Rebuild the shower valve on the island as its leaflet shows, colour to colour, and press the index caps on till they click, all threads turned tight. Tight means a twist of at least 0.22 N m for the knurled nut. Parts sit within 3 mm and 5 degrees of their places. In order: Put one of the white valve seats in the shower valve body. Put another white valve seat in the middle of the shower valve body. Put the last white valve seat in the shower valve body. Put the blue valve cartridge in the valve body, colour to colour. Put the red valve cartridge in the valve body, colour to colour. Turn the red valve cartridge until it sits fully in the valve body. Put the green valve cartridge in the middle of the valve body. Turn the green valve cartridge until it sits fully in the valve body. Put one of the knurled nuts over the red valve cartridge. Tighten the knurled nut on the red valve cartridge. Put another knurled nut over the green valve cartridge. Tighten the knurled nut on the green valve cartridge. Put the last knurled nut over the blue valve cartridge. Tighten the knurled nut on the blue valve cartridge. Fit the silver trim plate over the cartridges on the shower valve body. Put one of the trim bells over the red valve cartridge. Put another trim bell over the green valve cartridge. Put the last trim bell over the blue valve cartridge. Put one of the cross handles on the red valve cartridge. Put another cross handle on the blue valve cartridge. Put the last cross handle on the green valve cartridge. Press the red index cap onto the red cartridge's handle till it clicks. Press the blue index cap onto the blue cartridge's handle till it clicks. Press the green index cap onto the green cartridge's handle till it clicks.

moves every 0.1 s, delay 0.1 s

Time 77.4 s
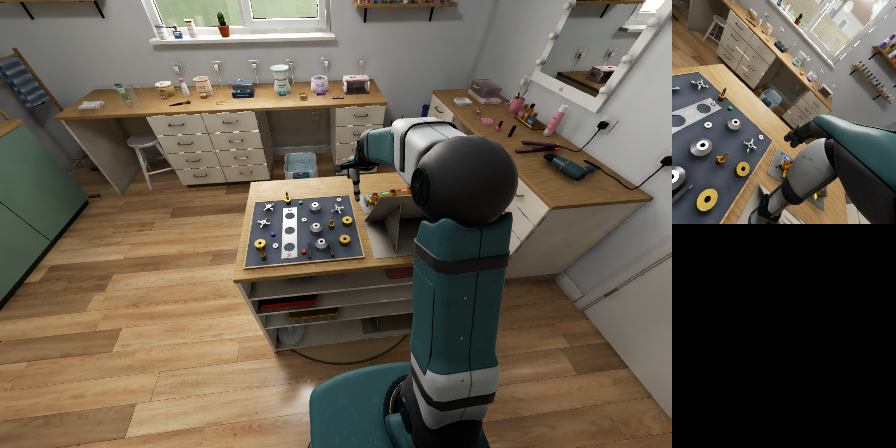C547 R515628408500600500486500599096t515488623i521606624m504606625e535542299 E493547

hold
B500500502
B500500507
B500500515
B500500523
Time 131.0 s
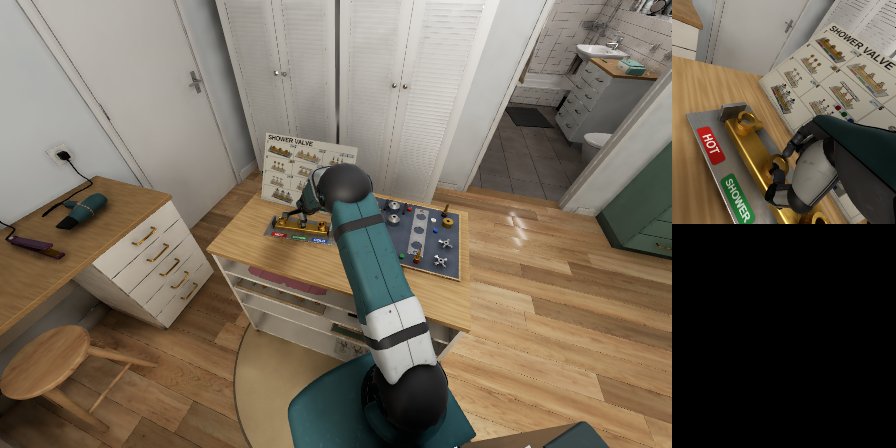C546 R465681426488599500478497598015t517526607i517567609m506544567e503574342 E479546

Ri500500499m500500506
Rm500500506
hold
hold
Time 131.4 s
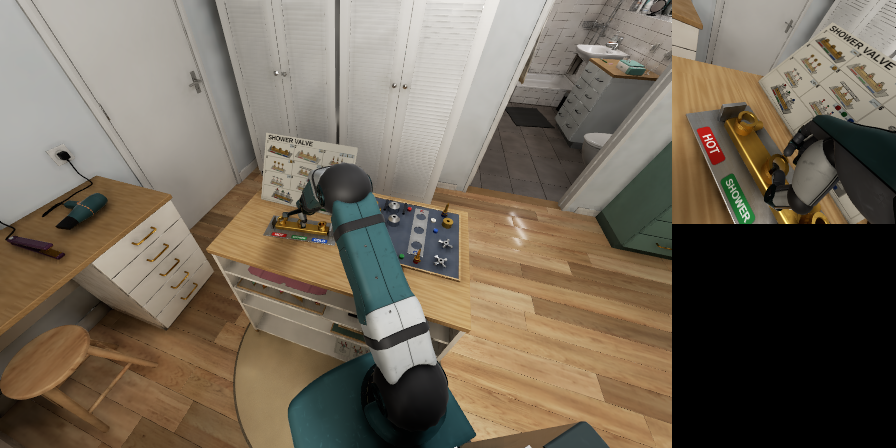C546 R465681426488599500478497598015t517526606i517567608m506544574e503574342 E479546

Rm500500501
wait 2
R500489502t500499500i500501500
R505476501500501500500
R526475499500504500500
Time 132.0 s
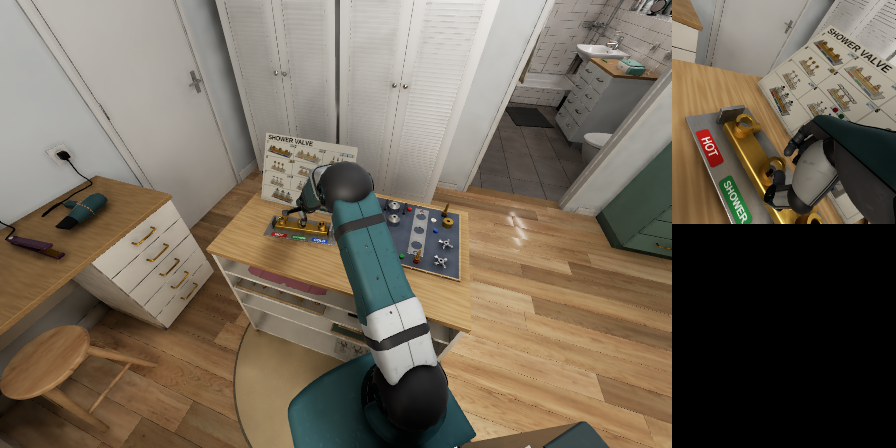C546 R467674426488599501479497598016t517525606i517568608m506544574e504570340 E479546

R547483497500506499500
R559493496501508498500
R565501495501509498500
R567504495500509498500
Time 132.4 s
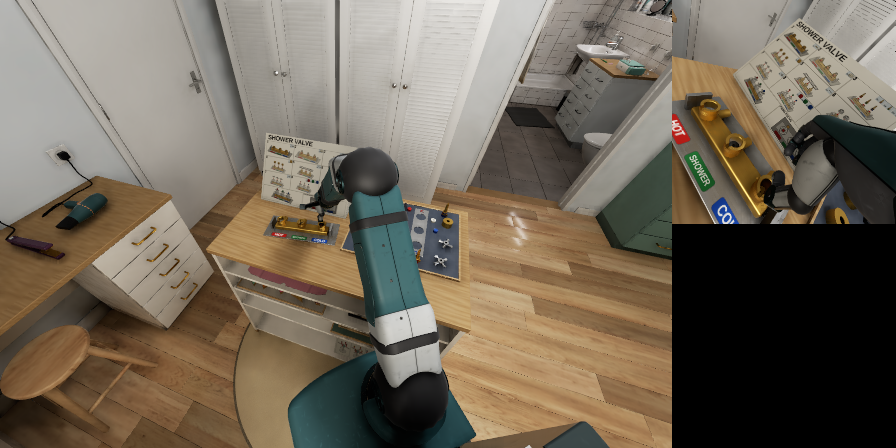C546 R490670424490599503490496599016t517525606i517568608m506544574e515562336 E479546

R568504496500510497500
R567504498500510497500
R567505501500511497500
R566505504500511497500
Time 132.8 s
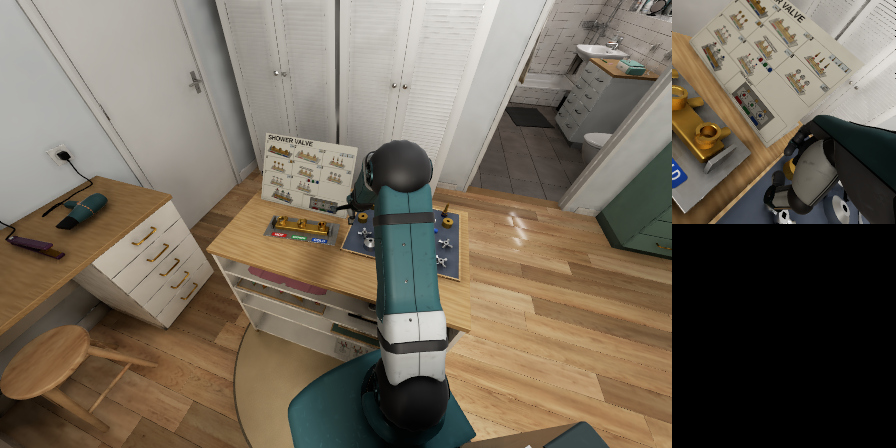C546 R524672423494600505507495600016t517525606i517568608m506544574e527559335 E479546

R566504506500511497500
R565504509500511497500
R565504511500510497500
R564504514500510497500
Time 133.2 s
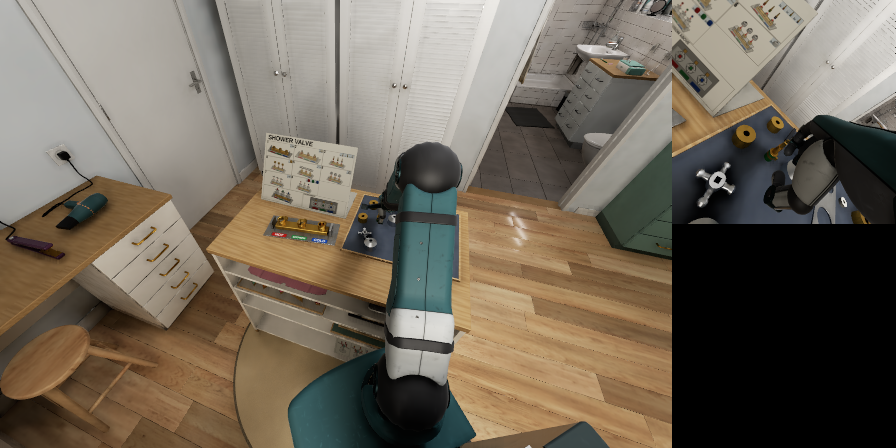C546 R554673426497600506522495597016t517525606i517568608m506544574e539562336 E479546

R564504516500510497500
R563504517500509497500
R562504518500508497500
R560504520500508497500
